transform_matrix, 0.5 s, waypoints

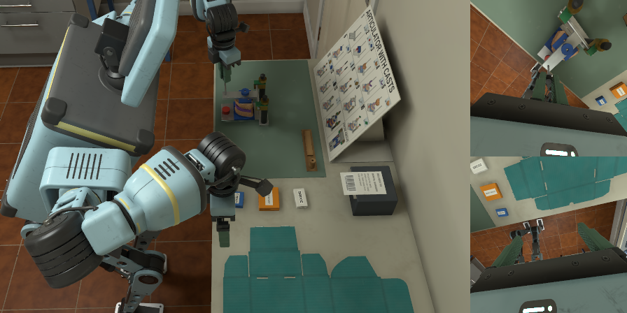R 375 -328 278, 0 0 -100, 0 -100 0, 110. L 380 243 165, 1 -1 -100, 51 -86 1, 13. Base. Camera 397 -911 1206, 0 63 -78, 100 -2 -1
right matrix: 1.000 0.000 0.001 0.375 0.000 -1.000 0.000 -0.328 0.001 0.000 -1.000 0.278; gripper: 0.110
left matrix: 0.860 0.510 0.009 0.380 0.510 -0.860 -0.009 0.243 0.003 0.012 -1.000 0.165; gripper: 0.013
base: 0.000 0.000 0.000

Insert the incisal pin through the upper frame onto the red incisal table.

left matrix: 0.861 0.509 0.010 0.380 0.509 -0.861 -0.009 0.243 0.004 0.013 -1.000 0.160; gripper: 0.003
